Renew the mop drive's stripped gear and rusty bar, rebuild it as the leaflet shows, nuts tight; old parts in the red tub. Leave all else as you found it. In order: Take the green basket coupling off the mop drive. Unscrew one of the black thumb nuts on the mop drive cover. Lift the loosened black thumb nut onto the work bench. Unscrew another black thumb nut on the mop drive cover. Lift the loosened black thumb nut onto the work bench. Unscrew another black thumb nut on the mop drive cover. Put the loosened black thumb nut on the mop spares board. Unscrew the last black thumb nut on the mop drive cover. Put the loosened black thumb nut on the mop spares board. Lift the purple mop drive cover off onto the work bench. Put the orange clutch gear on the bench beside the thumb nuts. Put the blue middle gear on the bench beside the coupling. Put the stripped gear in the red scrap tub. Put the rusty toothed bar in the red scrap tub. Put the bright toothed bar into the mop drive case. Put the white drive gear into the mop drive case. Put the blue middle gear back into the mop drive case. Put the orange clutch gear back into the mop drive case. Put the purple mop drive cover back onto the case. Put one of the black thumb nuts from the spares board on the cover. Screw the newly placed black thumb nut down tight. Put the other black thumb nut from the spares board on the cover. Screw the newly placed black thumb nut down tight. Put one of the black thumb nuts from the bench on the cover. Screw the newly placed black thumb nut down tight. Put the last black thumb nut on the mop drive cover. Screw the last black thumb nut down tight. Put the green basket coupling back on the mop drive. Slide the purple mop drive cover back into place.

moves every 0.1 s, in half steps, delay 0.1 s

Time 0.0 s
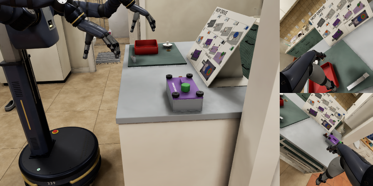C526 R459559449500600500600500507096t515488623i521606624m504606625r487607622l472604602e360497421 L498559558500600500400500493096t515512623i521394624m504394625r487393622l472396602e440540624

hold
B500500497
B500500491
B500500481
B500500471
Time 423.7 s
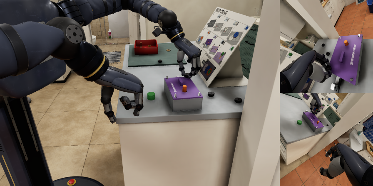C526 R486568358500600500590500543027t515517624i515575625m506543574r490541566l479539559e412518286 L541582451500600501429500571015t516469624i524439625m506441625r490458557l479460552e479518533

L502498502500566500500e508514495
L504498502500572500500e515528491
L504498502498578502500r500499499l500499499e528538480
L502498500498576502500
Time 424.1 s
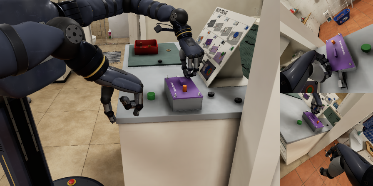C526 R486568358500600500590500543027t515517624i515575625m506543574r490541566l479539559e412518286 L541582452501600501477499597015t516469624i524439625m506441625r490458556l478459551e482523530

L500498500498554502500
L500498500498532500500
L498498500500516500500
hold
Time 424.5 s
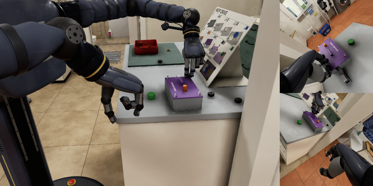C526 R486568358500600500590500543027t515517624i515575625m506543574r490541566l479539559e412518286 L541582452500600500506500600014t517469624i524439625m506441625r490457555l478459551e486525526

hold
hold
hold
L500498500500514500500t497482494m500508497
L500498500500526500500
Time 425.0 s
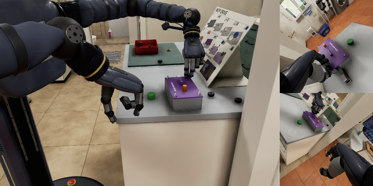C526 R486568358500600500590500543027t515517624i515575625m506543574r490541566l479539559e412518286 L541582452500600500510500599014t517469624i524439625m506441625r490457555l478459551e487525525

L500498498500520500500
hold
L498498500500502500500
hold
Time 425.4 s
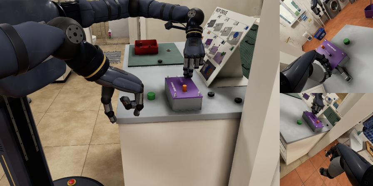C526 R486568358500600500590500543027t515517624i515575625m506543574r490541566l479539559e412518286 L541582452500600500519500598014t516469624i524439625m506441625r490457555l478459551e489525524

hold
L500498500500514500500
L500498500500526500500
L500498498500520500500
hold
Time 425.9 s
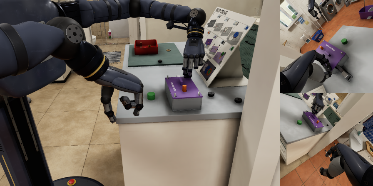C526 R486568358500600500590500543027t515517624i515575625m506543574r490541566l479539559e412518286 L542582452500600500528500596014t517469624i524439625m506441625r490457555l478459551e490526522

L498498500
L498498500500502500500t496482494
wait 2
Lt497491497i499505498m500504498
Lt500499500i500501500m500501500
Lt500501500i500498500m500498500
Lt500502500i500497500m500497500
